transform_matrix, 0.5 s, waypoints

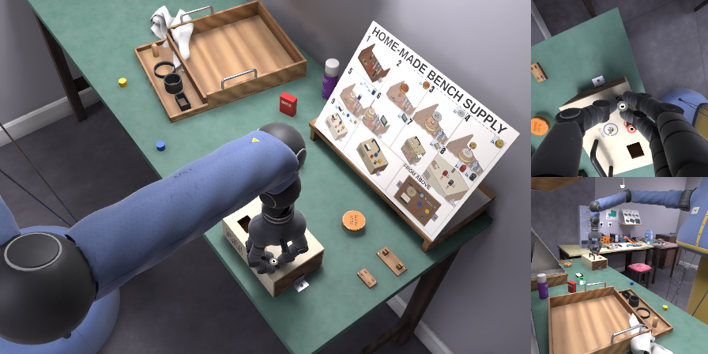R 751 -447 101, -1 -1 -100, -100 3 1, 4, tips 0 -14 177, 15 14 178, -15 11 178. Base. Camera 608 -994 1159, 13 58 -80, 98 -22 0
matrix: -0.030 -1.000 -0.008 0.751 -1.000 0.030 -0.006 -0.447 0.006 0.008 -1.000 0.101; gripper: 0.004; thumb: 0.000 -0.014 0.177; index: 0.015 0.014 0.178; middle: -0.015 0.011 0.178
base: 0.000 0.000 0.000

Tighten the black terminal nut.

matrix: -0.841 -0.540 -0.005 0.749 -0.540 0.841 -0.007 -0.451 0.009 -0.003 -1.000 0.101; gripper: 0.000; thumb: 0.000 -0.004 0.173; index: 0.015 0.008 0.176; middle: -0.015 0.006 0.176
